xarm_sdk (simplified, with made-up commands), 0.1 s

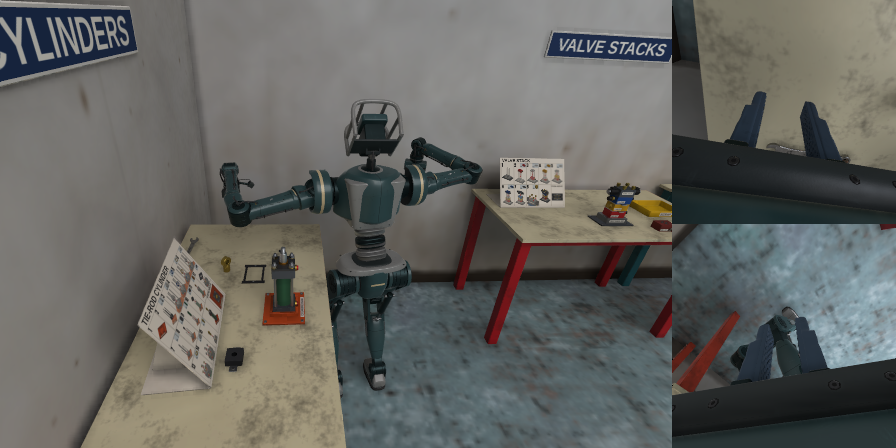R 333 -378 215, 1 -1 -100, -51 -86 0, 25. L 291 548 147, -1 -1 -100, -97 24 1, 38. Base. Camera -1325 575 967, 83 -27 -48, -28 -96 5
right.set_servo_cartesian([333.3, -377.9, 214.8, 179.9, -0.6, -30.8])
right.set_gripper_position(193)
left.set_servo_cartesian([291.0, 548.3, 146.5, 179.7, -0.6, -103.8])
left.set_gripper_position(291)
base.move(0.0, 0.0, 0.0)

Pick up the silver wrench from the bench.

right.set_servo_cartesian([333.1, -377.9, 214.5, 179.9, -0.6, -30.8])
left.set_servo_cartesian([285.5, 595.3, 131.5, 180.0, -0.2, -84.3])
